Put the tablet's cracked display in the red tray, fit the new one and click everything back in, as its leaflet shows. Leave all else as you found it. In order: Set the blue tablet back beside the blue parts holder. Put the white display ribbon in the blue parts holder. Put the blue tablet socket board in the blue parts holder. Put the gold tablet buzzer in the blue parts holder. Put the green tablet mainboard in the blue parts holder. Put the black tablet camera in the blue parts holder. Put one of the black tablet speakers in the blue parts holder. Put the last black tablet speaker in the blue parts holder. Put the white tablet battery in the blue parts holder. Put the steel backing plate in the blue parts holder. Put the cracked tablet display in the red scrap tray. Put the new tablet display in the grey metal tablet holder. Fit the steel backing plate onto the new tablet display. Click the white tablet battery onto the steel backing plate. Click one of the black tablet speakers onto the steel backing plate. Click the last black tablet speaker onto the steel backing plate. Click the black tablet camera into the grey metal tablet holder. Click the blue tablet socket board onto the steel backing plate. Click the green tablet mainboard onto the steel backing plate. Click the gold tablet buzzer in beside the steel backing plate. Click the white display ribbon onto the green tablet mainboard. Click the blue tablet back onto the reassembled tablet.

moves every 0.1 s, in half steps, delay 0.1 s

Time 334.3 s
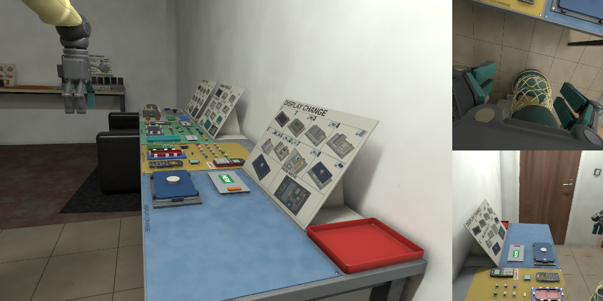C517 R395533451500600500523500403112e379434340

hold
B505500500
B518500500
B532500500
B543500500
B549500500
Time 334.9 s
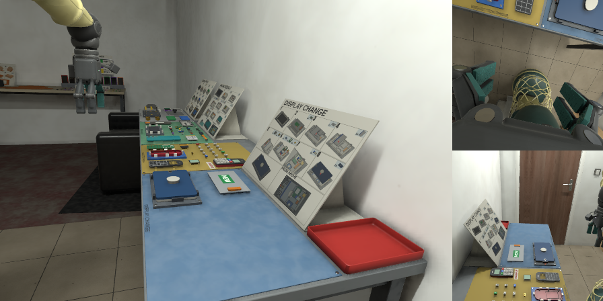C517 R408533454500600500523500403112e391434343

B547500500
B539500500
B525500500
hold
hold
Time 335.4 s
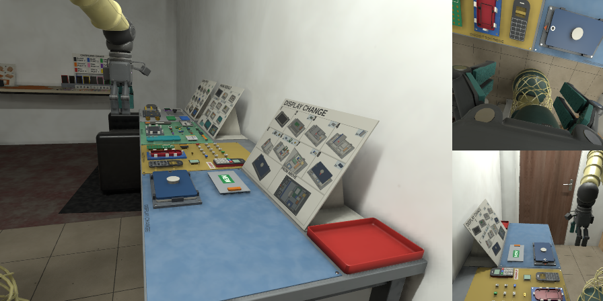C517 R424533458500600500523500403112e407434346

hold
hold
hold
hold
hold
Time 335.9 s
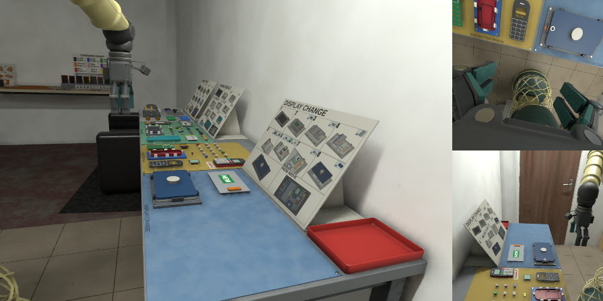C517 R424533458500600500523500403112e407434346

hold
R506504496500508500460
R515508491500516500460
R524514487500524500460
R532518484500530500463
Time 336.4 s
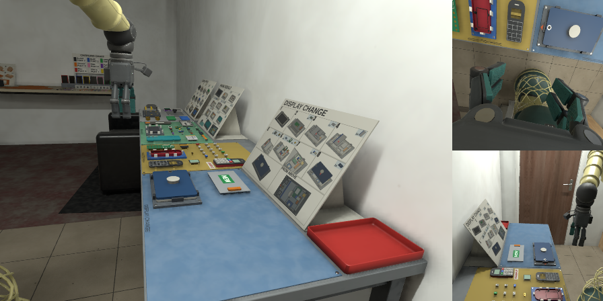C517 R427535456500600500512500401068e406433346

R535518481500534500500
R535518481500536500500e494496499
R536520479500536500500e495498502
R537522477498536499500e491496505
R536522479499536497500e490496507
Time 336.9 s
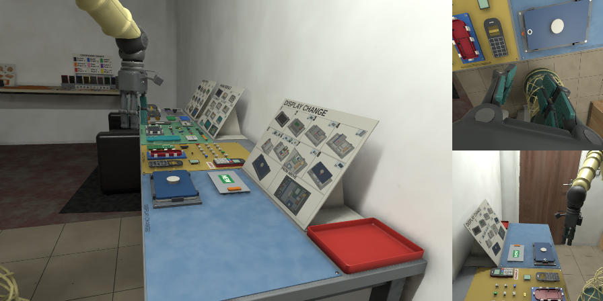C517 R437540451500600500478500402053e404432347

R535520481501536498500
R536520479500538500500
R536520479500538500500
R535522481500536500500
R538522480498536499500
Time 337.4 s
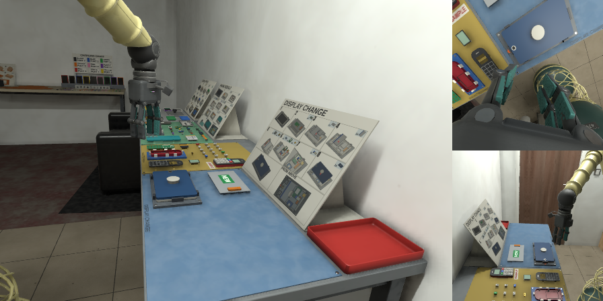C517 R448547445499600501443500418053e402432349

R539520478498536499500e496500514
R536520479501536498500e499500511
R535520481501536498500e498502514
R536522479500538500500e496502518
R536522479500538500500e498504519
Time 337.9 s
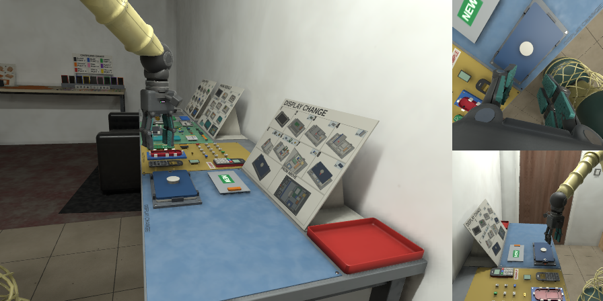C517 R457552440500600500420500440053e401432353

R538520480498536499500e500504520
R535526481498536499500e503506523
R534536483501534498500
R525552485501526498500
R513564491500514500500
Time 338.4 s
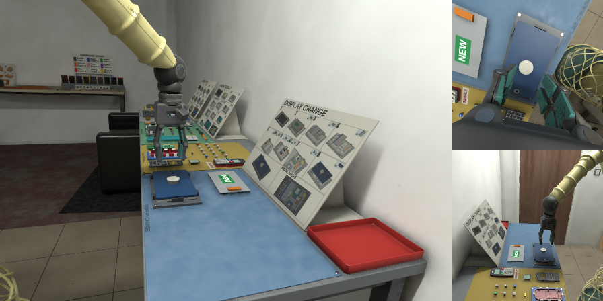C517 R466561435500600500405500468053e403434359

R505556498500506500500
R503536499e514512513
R498516499e506506505
Re502502501
hold
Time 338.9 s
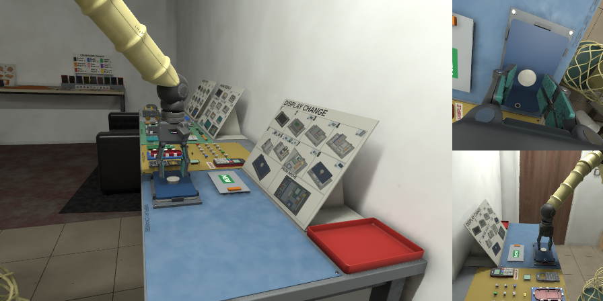C517 R467570434500600500405500470053e406437363

hold
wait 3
R501506498
R503514497499500497500
R503516499
R500514500
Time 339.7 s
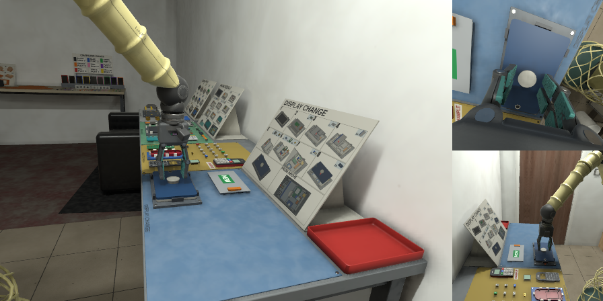C517 R467572434501600500405501470053e407438364

R498512499
R500510500
hold
hold
R500500500
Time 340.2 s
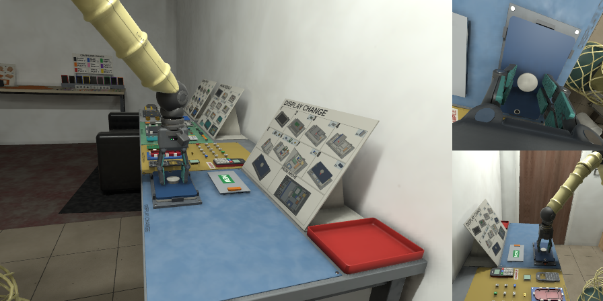C517 R467574434501600500405501470053e407438365

hold
R500500500500500500477
hold
hold
hold
R500498500
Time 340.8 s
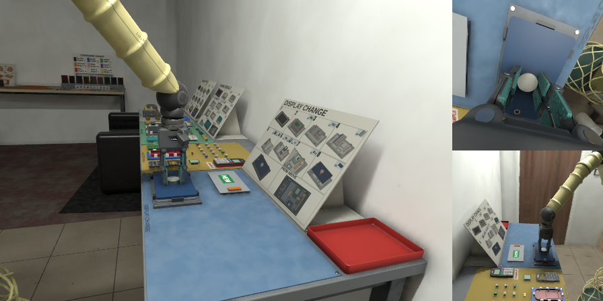C517 R467575434501600500405501470035e407438365

R500492500500500500492
R501484498
R512472492
R529474485e512498475
R555484470e530508468
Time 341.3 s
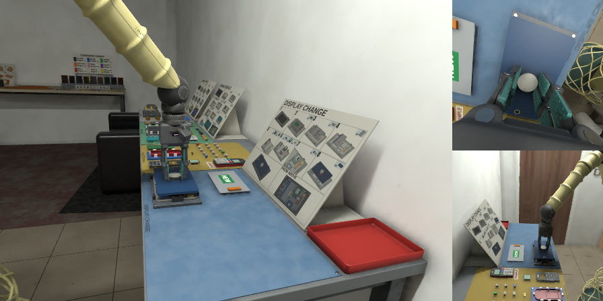C517 R470570432501600500405501470035e408437362

R579494457e542518466
R590498451e548524467
R596500449e549526470
R598498448e549528470
R596500449e546530471
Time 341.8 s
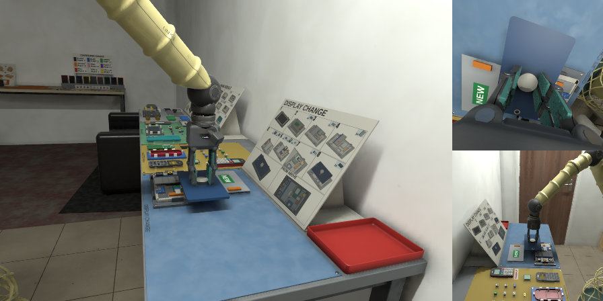C517 R495569420500600500405500470035e421444353

R594500448e546532471
R596500449e546534472
R596500449e547536475
R594502448e546538477
R584512455e543540482
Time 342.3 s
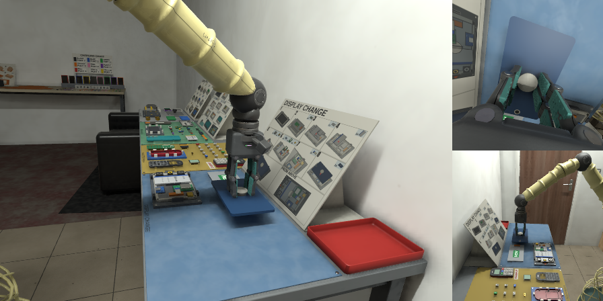C517 R523569404500600500405500470035e434454345

R572524463e541542488
R543536478e530532496
R512540492e516520503
R497530501
R497518503
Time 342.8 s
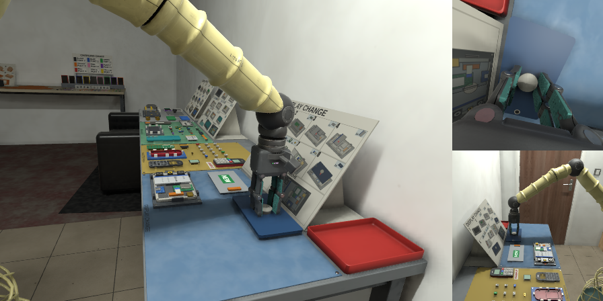C517 R531578400501600500405501470035e442462344

R499508502
hold
hold
R499502502500500500517
hold
hold
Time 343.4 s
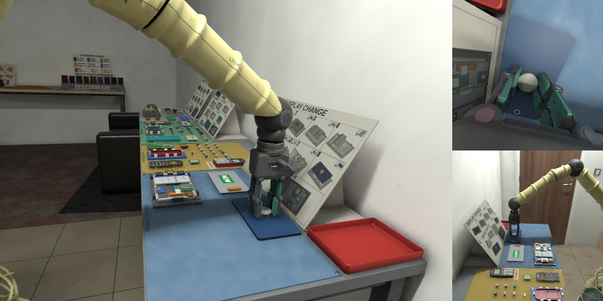C517 R531579400501600500405501470049e442462344

R500500500
R500492500
R500482500
R489470504498500499500
R468464512496500498500
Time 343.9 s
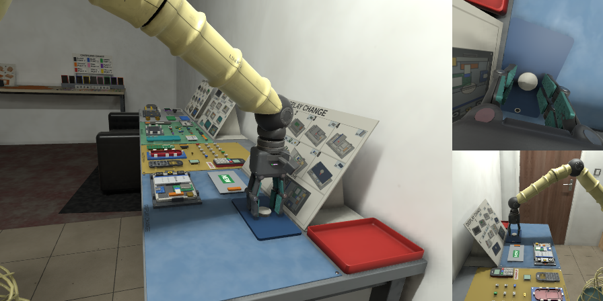C517 R530575400501600499405501470052e440460345

R443468520493500497500
R417482528490500498500e446450532
R404492533487500499500e441452543
R401496534488500497500e437454551
R401496534486500496500e431458554
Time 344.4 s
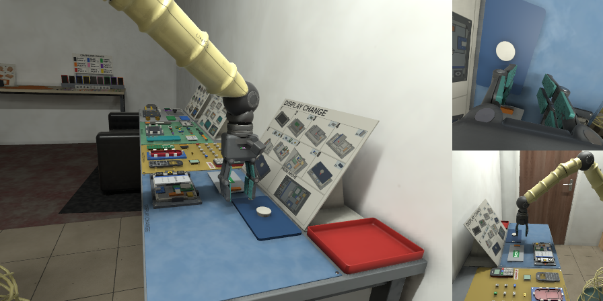C517 R509571408504599491405501470052e425447354

R401496534486500498500
R401496534487500499500
R401496534487500499500
R406498532488500497500e432476553
R421502528490502498500e451484535
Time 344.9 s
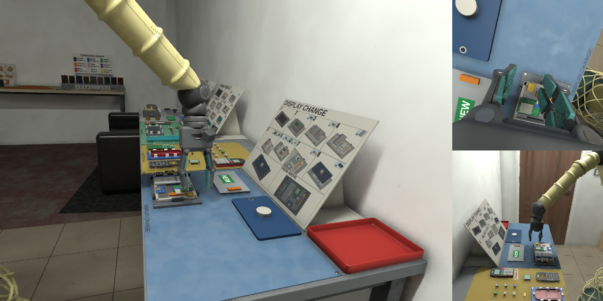C517 R482570417508597479405502470052e405438370

R443508518494502499500e478492514
R470514508496500500500e504500500
R489514506e513504495
R497508503e511504496
Re504502495
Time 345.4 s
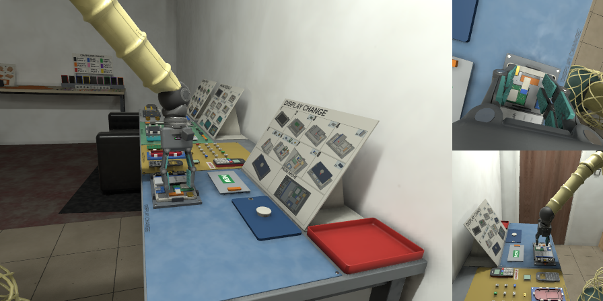C517 R474573419509596475405501470052e403438372

hold
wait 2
R500500500
hold
hold
R500504500502500501469
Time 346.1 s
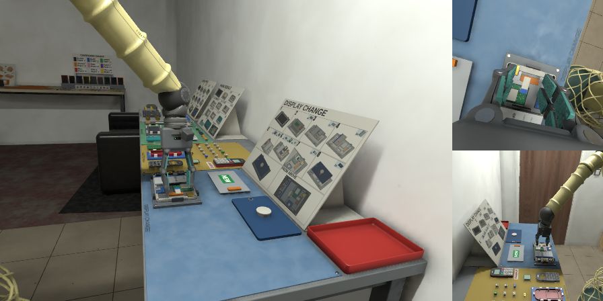C517 R474573419509597475405501470052e403438371

R500508500
R501508498501500503500
R500508500
R500508500
R500506500
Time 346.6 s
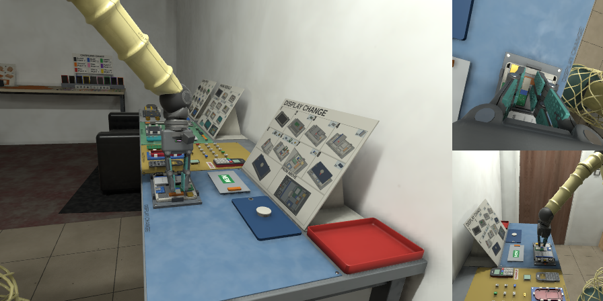C517 R474575419507597476405500470021e405439371

hold
R500500500
hold
hold
R500500500500500500487
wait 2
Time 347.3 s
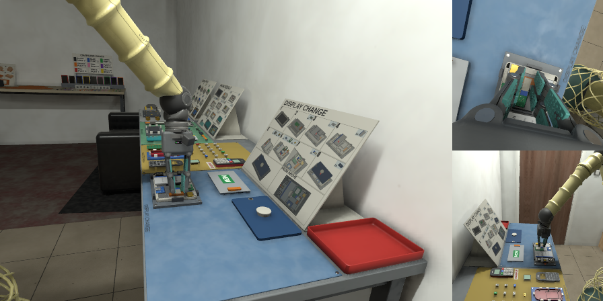C517 R474575419508597476405500470017e405439371

hold
R500496500
R500488500
R498482495
R495478487
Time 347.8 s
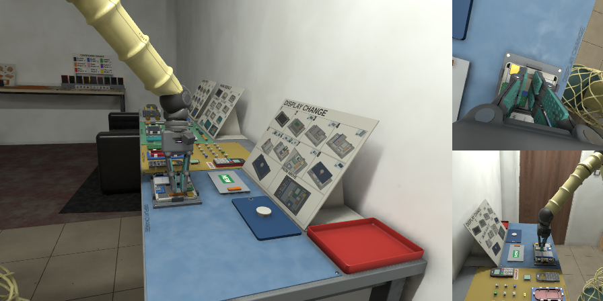C517 R474574419508597476405500470014e404438370

R491480467
R486486443
R482492424e481474450
R476498412e482474443
R477510419e486482454
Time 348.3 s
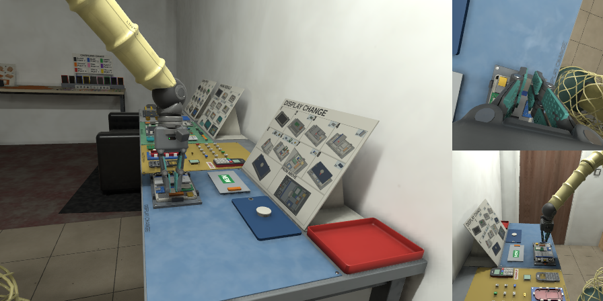C517 R470570405508597477405501470014e399432359

R483526437
R490534460
R497534483
R499526497
R499518502
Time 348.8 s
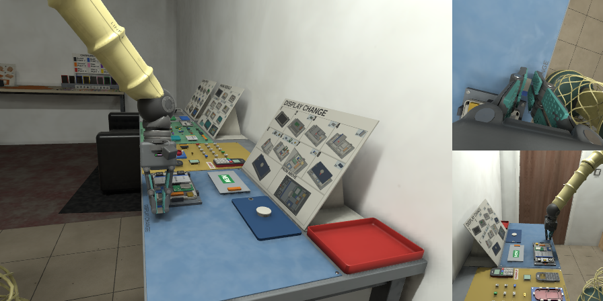C517 R467578393507597476405500470014e400432358

R499512502
hold
hold
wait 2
R500502500500500500510
R500502500500500500509
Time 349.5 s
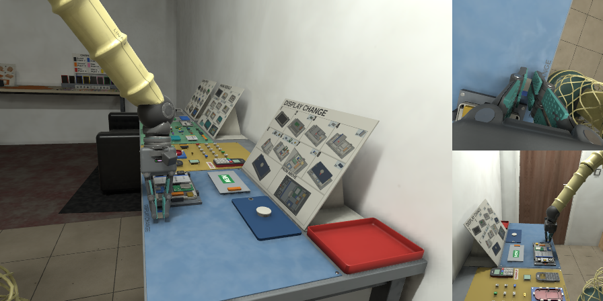C517 R467579393508597476405500470014e401433359

hold
R500500500
R500494500
R500484500
R498470504e489490482
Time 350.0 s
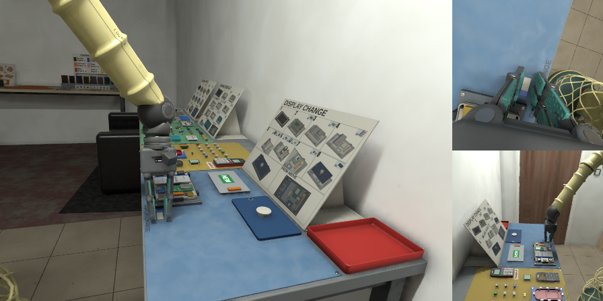C517 R467579393508597476405500470023e400432358

R496456514e481486480
R492456536e478490499
R483474567e484498530
R477492589e487506551
R475500592e492512556
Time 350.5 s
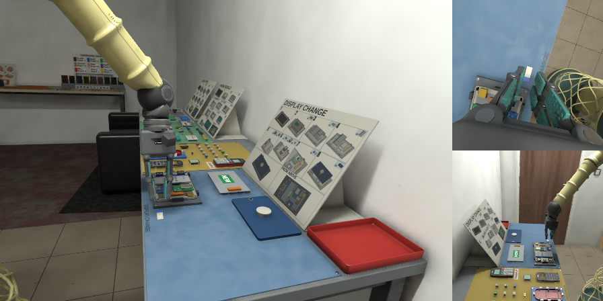C517 R464570403508597476405500470023e395431362

R477506580500500500500e495514548
R484512559e507514532
R491516538e522512510
R497516516e527510495
R498516504e521508492
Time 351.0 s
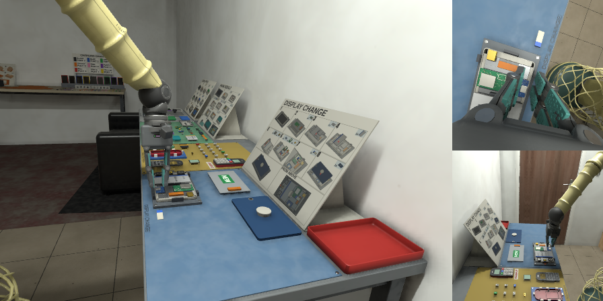C517 R460572420508597476405500470023e398434369

R497516501e513506500
R500510500e505504502
R500504500e502502501
hold
R500500500
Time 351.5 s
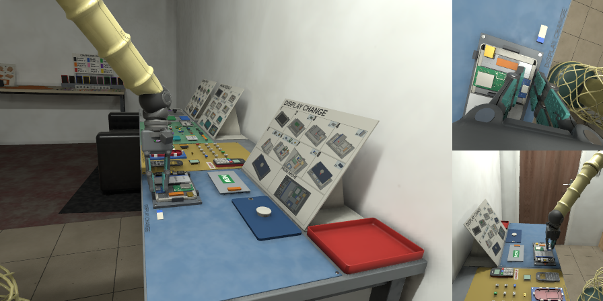C517 R460575420508597476405500470023e400435369

hold
R500500500500500500486
hold
hold
hold
R500496500
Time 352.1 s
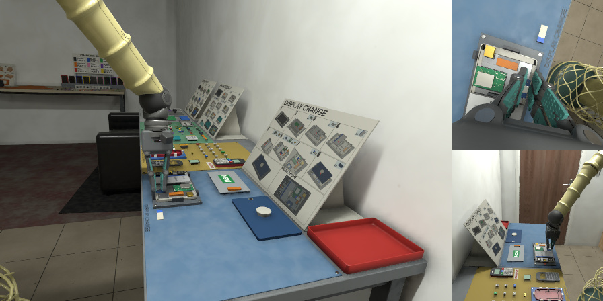C517 R460575420508597476405500470013e400435369

R500488500500500500495
R502478492
R505476480
R511480457e498486462
R519488430e504486449
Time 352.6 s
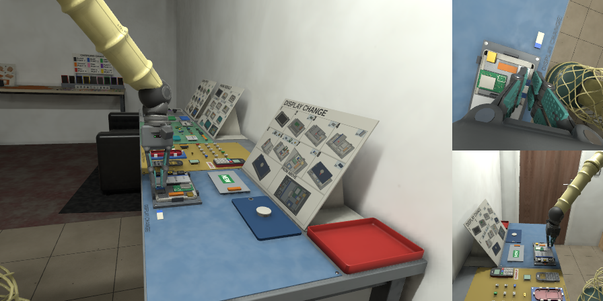C517 R461571415508597476405500470013e398433364

R525496410e505488441
R527498402e507490437
R528498401e504490438
R529498399e504492438
R525506406e507496446
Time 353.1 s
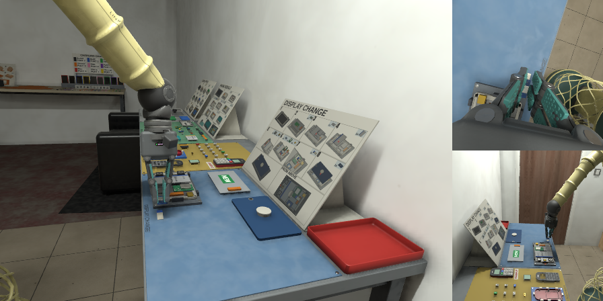C517 R469570389507597477405500470013e400430346

R523518416e512502459
R516530441e517506481
R508536473e520510505
R502532495e516510518
R499522502
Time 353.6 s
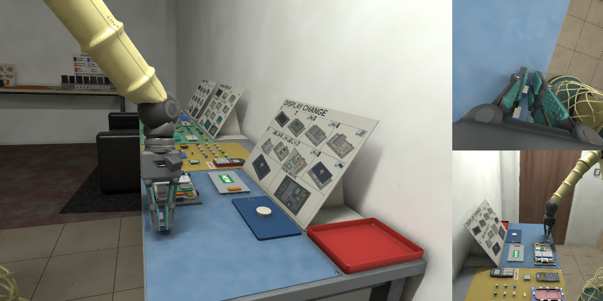C517 R473578376508597476405500470013e405432342

R497512501
hold
hold
hold
R500502500500500500510
R500502500500500500509
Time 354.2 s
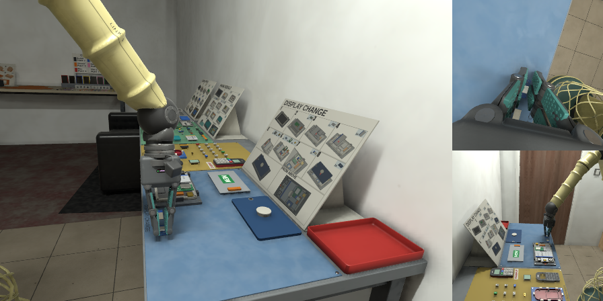C517 R473579376508597476405500470022e405432343

hold
hold
R499496502
R499486502
R502470505
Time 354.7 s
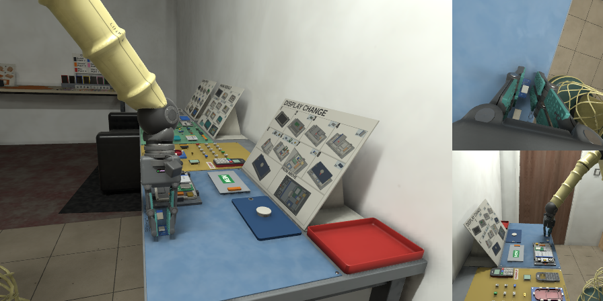C517 R473578376508597476405500470022e404432342

R505456513e483490484
R510458535e492496498
R520476566e509508528
R527492589e524518553
R528500597e527522561
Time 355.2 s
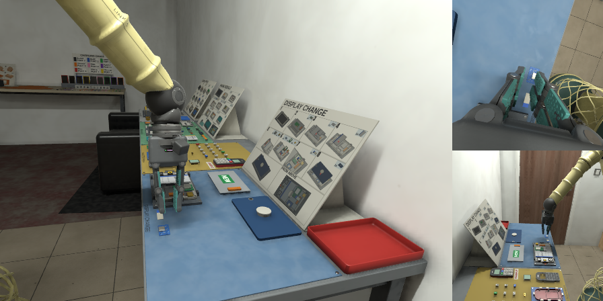C517 R477570392508597476405500470022e405432347

R528500592e526524558
R527500589e524526557
R522506576e522524548
R515514558e520522538
R510516535501500498500e514518526
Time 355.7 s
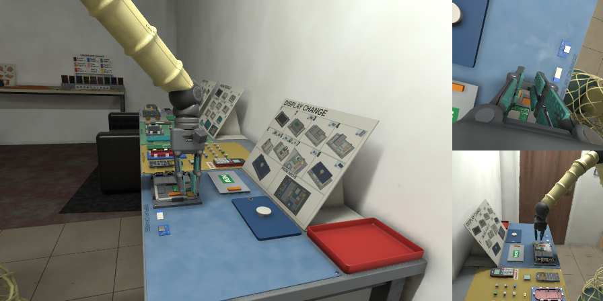C517 R483571411507597476404500470022e411439361

R506516516
R503514503
R500514500
R498512499
hold
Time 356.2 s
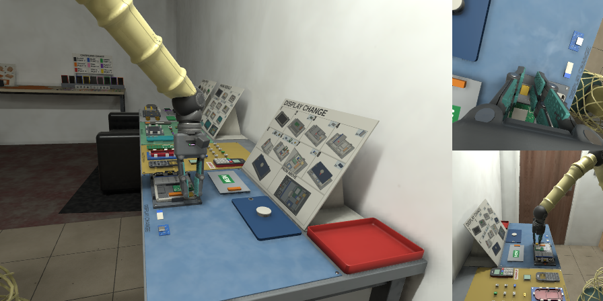C517 R483575413508597476404501470022e413441364

hold
hold
R500500500500500500488
hold
hold
hold
